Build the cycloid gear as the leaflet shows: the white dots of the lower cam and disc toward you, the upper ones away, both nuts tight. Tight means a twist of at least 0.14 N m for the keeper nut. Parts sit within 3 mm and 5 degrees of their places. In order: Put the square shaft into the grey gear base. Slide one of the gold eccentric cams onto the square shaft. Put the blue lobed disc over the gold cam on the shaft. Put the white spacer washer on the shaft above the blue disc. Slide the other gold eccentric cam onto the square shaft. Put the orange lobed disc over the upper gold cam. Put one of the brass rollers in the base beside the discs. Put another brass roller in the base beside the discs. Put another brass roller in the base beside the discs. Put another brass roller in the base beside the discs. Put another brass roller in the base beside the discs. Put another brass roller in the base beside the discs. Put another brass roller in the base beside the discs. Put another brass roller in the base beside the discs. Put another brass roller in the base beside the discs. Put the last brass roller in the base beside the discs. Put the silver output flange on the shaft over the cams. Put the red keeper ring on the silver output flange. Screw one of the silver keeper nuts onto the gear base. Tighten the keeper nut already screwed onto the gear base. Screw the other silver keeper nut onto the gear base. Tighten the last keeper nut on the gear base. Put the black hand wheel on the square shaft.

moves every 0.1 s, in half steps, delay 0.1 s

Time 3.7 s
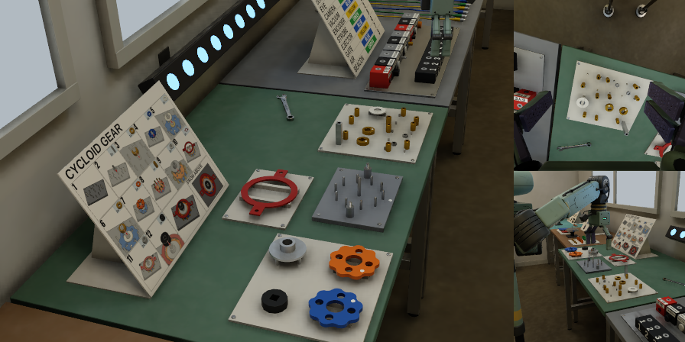C531 R606670677500600500490500401120e688640697

hold
B501503500
B503509501
B505518502
B508526502
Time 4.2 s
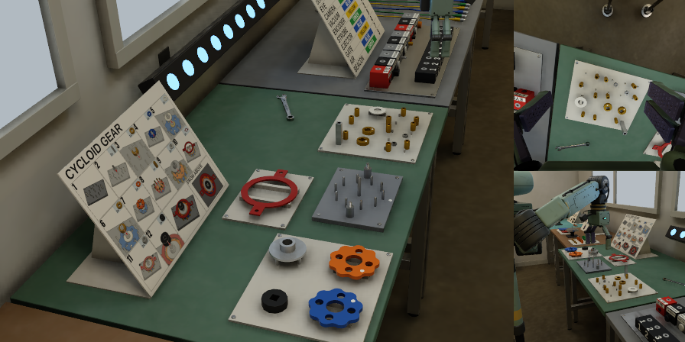C531 R605670675500600500490500400120e688640695

B510531503
B511535503
B511536503
B511534503
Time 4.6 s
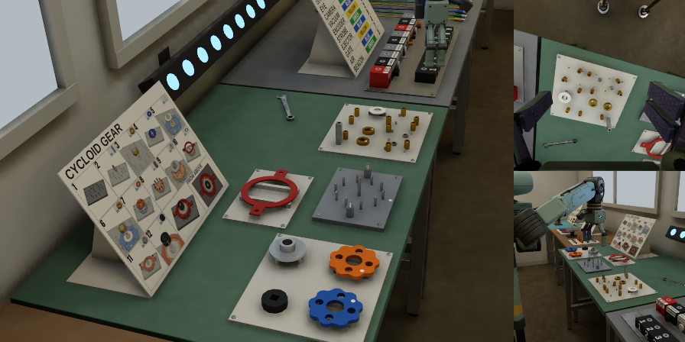C531 R598670660500600500491500400120e682640682

B510530503
B508524502
B505516501
B502508501
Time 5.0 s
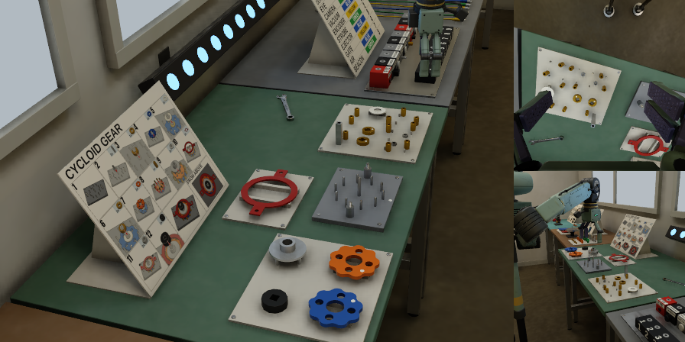C531 R593670648500600500492500400120e675640669

hold
hold
hold
hold
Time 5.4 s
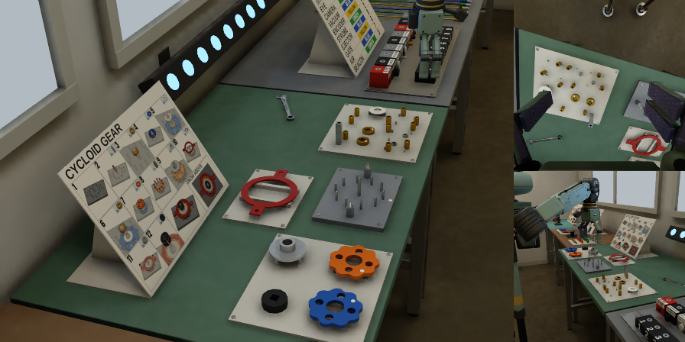C531 R593670647500600500492500400120e675640667

hold
hold
R491504502500502500460e497490497
R478510505500504500460e492476494
R460520508500506500460e479466494
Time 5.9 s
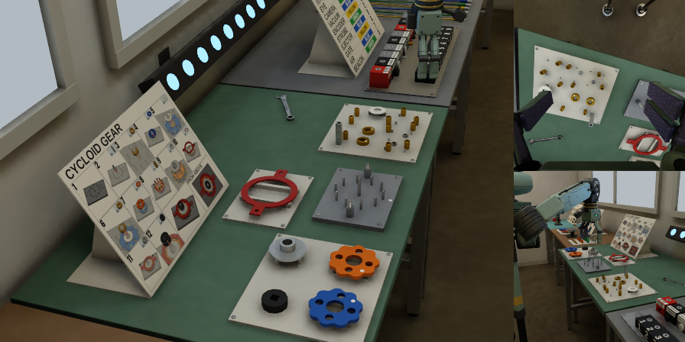C531 R591670647500600500491500400117e674640667

R442528513500510500460e459476504
R425536517500514500460e438490514
R412542520501516502460e422510522
R406546520501516502460
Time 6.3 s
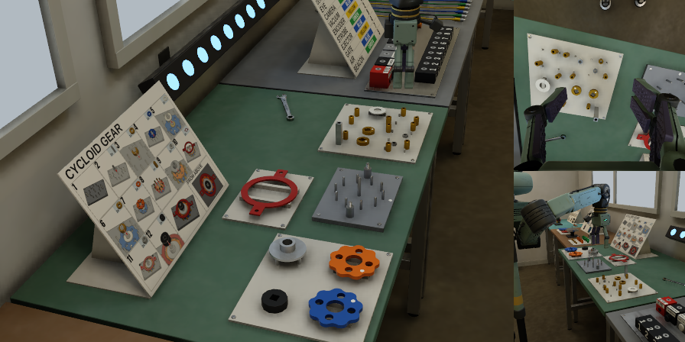C531 R577677650501600500482500402084e666635668

R408546518501516502460
R408544518501516502460
R406544520501516502464e419512506
R412542520500514503500e426512503
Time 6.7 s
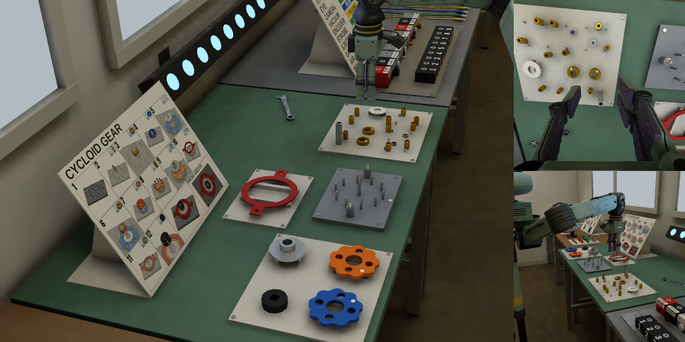C531 R557687655501600500471500404048e646638672

R424542515500514503500
R448548510503510503500
R471552506
R489542502501502502500
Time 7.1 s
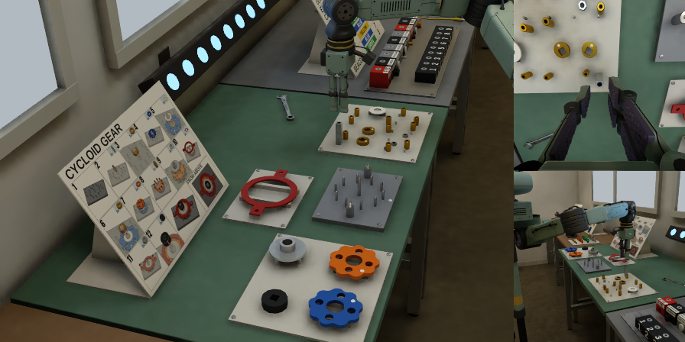C531 R543697658501600500463501407026e632642672

R497528500
R500516500
hold
hold
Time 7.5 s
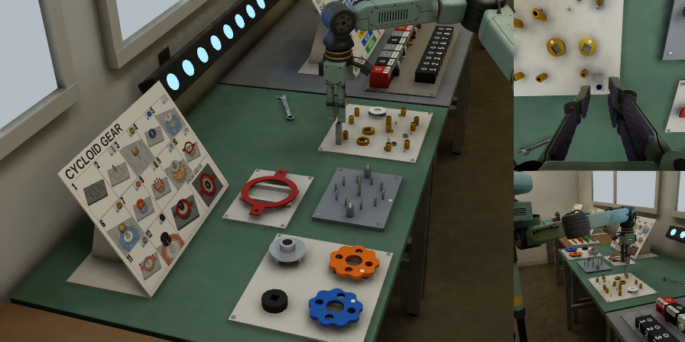C531 R542703658501600500462501408025e631645673

hold
R500512500500496500500e500502500
R500526500500492500500e501508502
R500536500e501516504
R500542500e502522506
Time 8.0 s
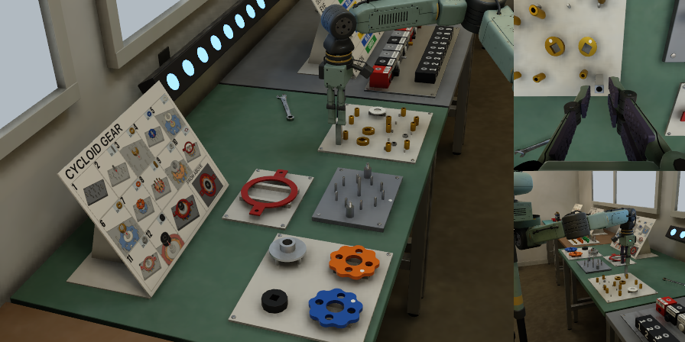C531 R542705658500600501465501406026e631646673

R500534500e501518504
R500520500e501508502
hold
hold
